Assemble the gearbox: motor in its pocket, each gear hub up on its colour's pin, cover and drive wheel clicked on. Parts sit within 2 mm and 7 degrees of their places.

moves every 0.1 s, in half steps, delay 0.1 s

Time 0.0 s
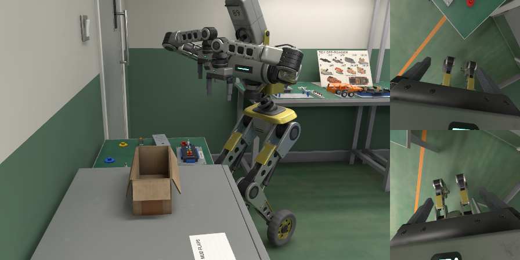C518 R515572668500600500438500578110e467530721 L524580609500600500438500578110e585535573

hold
B500500503
B500500509
B500500518
B500500528
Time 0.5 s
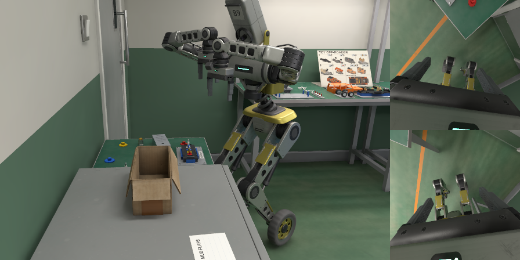C518 R515572667500600500436500577110e467530719 L525580608500600500436500577110e587535573

L501500498 B500500538
B500500546
R501500499 B500500553
B500500559
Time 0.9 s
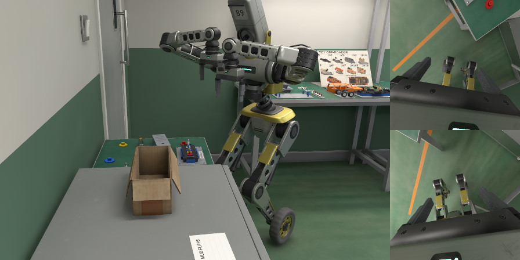C518 R520572658500600500426500567110e464530702 L538580601500600500426500567110e605535575

B500500565
B500500571
L503500500 B500500575
B500500578
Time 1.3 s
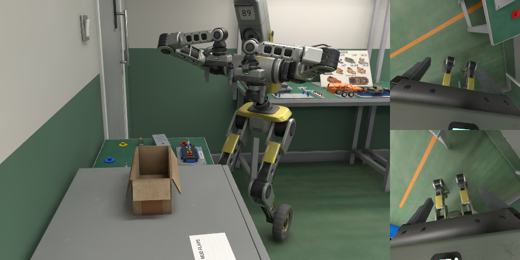C518 R528572645500600500413500550110e465530677 L559580594500600500413500550110e629535583

B500500580
B500500581
B500500580
B500500578
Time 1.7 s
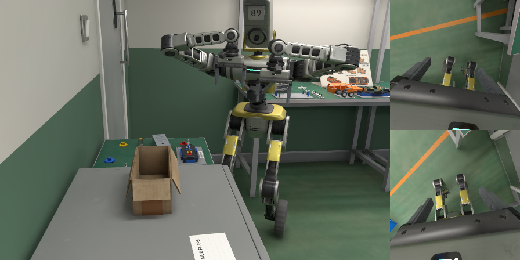C518 R540572636500600500405500530110e470530656 L580580592500600500405500530110e649535594

B500500576
B500500572
B500500568
B500500562
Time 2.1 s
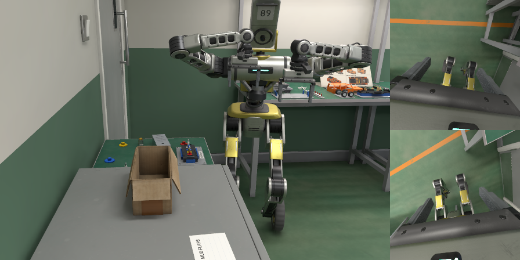C518 R555572627500600500400500506110e484530627 L606580595500600500400500505110e674535618

B500500555
L498500500 B500500548
B500500540
B500500532
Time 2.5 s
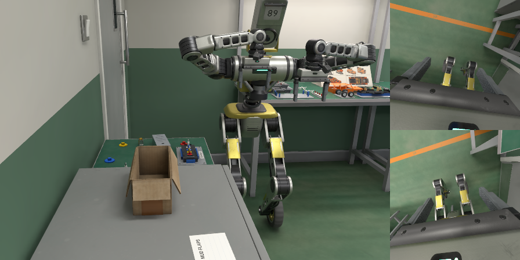C518 R565572625500600500400500492110e493530615 L619580600500600500400500491110e682535630

B500500523
L498500498 B500500513
R498500500
hold
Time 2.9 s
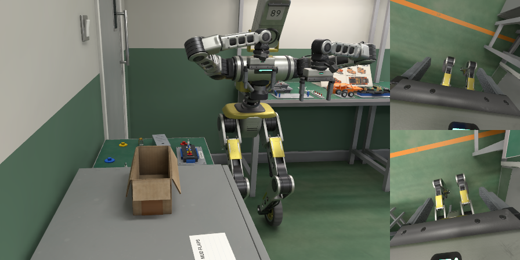C518 R569572624500600500401500486110e499530609 L624580602500600500401500486110e686535637

hold
hold
E496500
E477503
E446506
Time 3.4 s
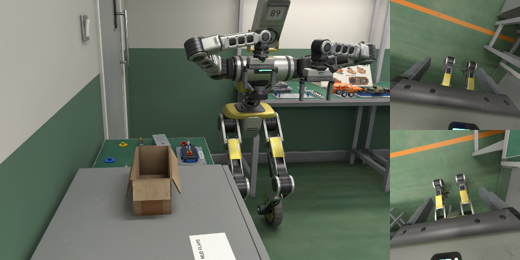C518 R568572624500600500401500486110e499530609 L624580602500600500401500486110e686535637

E412510
E386513
E375514
E380514
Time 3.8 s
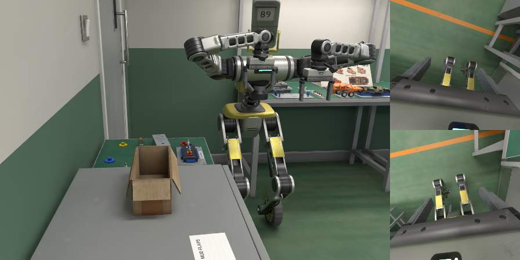C518 R568572624500600500401500486110e499530609 L624580602500600500401500486110e686535637

E402511
E436507
hold
hold
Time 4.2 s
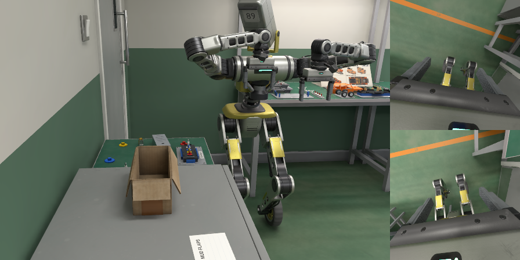C518 R568572624500600500401500486110e499530609 L624580602500600500401500486110e686535637

hold
hold
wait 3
B503500500
B509500500
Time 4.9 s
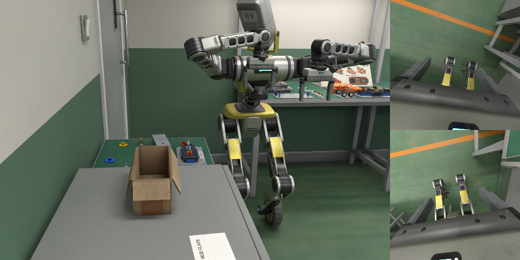C518 R568572624500600500401500486110e499530609 L624580602500600500401500486110e686535637

B518500500
B526500499
B533500499
B540500499
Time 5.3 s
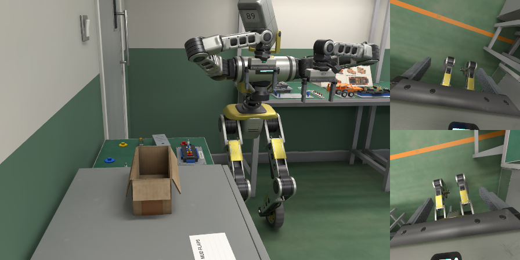C518 R569572615500600500401500486110e500530599 L625580593500600500401500486110e687535626

B547500500
B553500500
B557500499
B561500499
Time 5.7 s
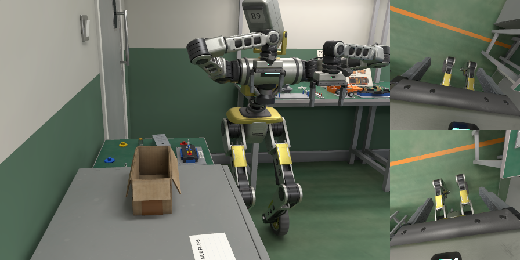C518 R572572597500600500401500486110e502530583 L627580575500600500401500486110e690535610

B565500499
B568500499
B570500499
B571500499
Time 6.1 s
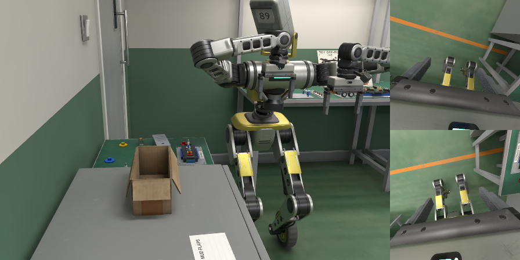C518 R576572569500600500401500487110e506530555 L631580547500600500401500486110e693535582

B570500499
B569500499
B568500499
B565500499
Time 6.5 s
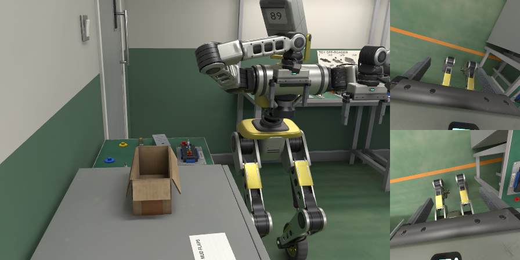C518 R580572539500600500401500487110e510530525 L635580516500600500401500487110e697535551

B561499499
B557499499
B552500499
B546500499
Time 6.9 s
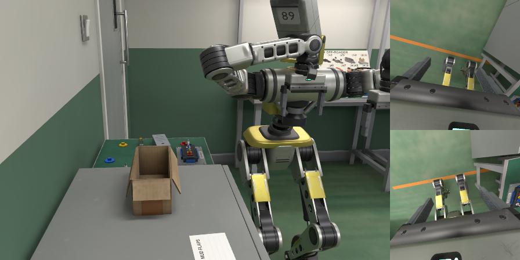C518 R583572509500600500401500487110e514530492 L638580486500600500401500487110e701535518

B539500499
B532500499
B525500500
B518500500
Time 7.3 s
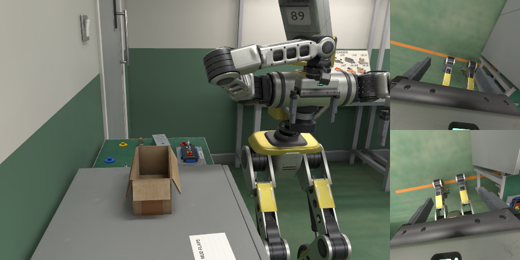C518 R585572494500600500401500487110e515530480 L640580471500600500401500487110e703535505

B510500500
B503500498
B499500491
B499500481
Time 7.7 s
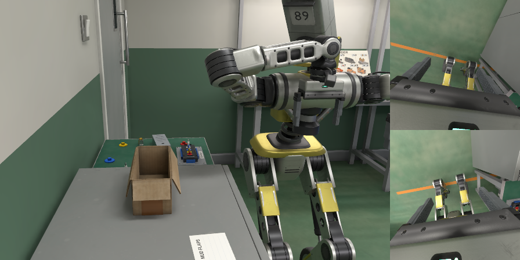C518 R586572489500600500401500488110e516530475 L641580466500600500401500487110e703535500

B500500471
L499500498 B501500461
B501500452
B500500443
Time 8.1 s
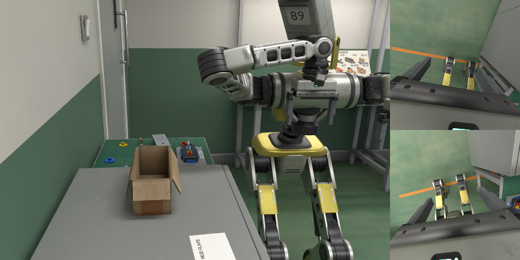C518 R579572491500600500400500498110e507530486 L631580462500600500400500497110e696535488

R499500501 B500500436
L497500500 B500500431
B500500427
B500500423
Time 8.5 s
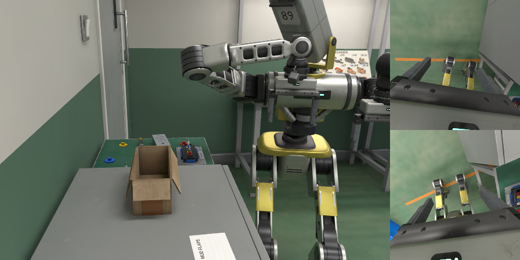C518 R567572495500600500401500515110e497530501 L614580458500600500401500515110e684535474

B500500421
R498500499 B500500421
B500500423
R500500500 B500500425
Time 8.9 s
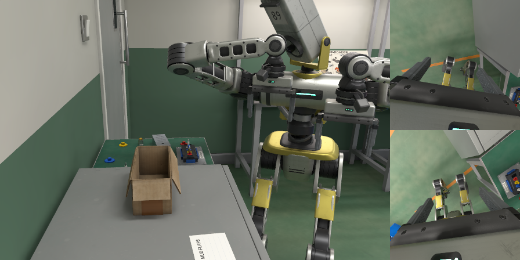C518 R553572504500600500407500538110e486530527 L590580457500600500407500538110e661535456

B500500429
B500500434
B500500441
B500500449
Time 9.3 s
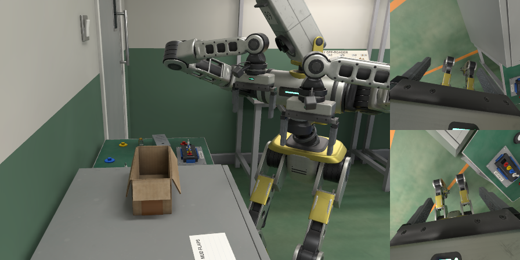C518 R543572515500600500418500557110e482530552 L568580461500600500418500557110e638535445

L502500500 B500500458
B500500467
L502500498 B500500477
B500500487
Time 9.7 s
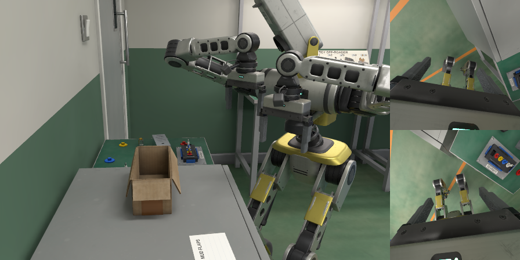C518 R537572524500600500427500568110e482530569 L555580467500600500427500568110e621535440

R502500498
hold
hold
hold
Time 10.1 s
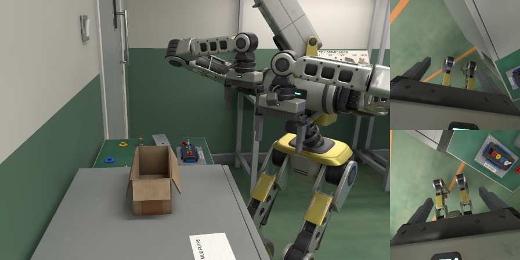C518 R537572524500600500428500569110e483530570 L554580467500600500428500569110e620535440

R476510514500516500460
R452522531500534500460
R433530545500546500460
R423534549500554500460
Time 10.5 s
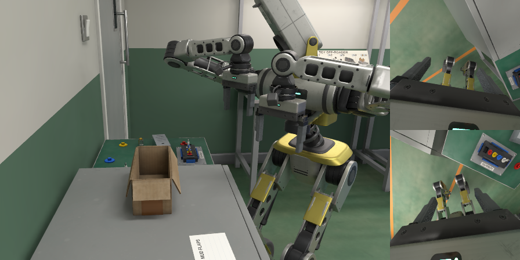C518 R532574527500600500437500578074e480532576 L554580467500600500428500569110e620535440

R417536553500558500460
R415536553500560500500e501540610
R417536553500560500500e511538606
R417536553500558502500
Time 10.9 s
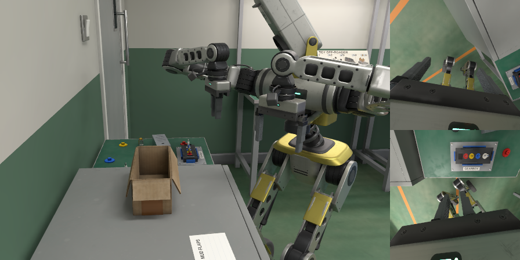C518 R512583540501600500481501598026e479544606 L554580467500600500428500569110e620535440

R417536553502558502500
R417536553502558500500
R417536553500558500500
R417536553500558502500
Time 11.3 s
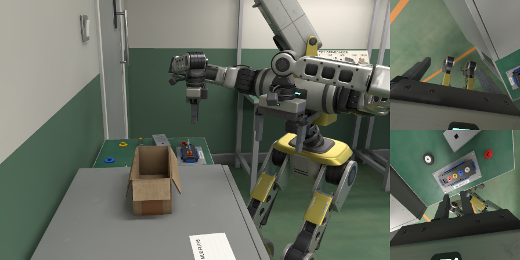C518 R496590550501600500520500598026e483551620 L554580467500600500428500569110e620535440

R417534553500558502500
R417536551500558502500
R415536551500560502500
R415536553500560500500
